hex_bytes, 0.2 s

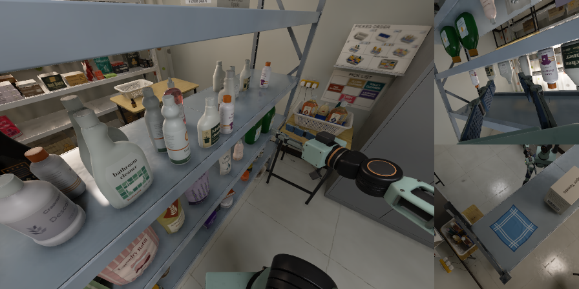R 247 331 472, -41 17 90, -91 0 -42, 58. Base. Head 0 40. Camera 1536, 0 64 76, 100 0 0

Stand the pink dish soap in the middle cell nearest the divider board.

80080080080080080094379983D830800800
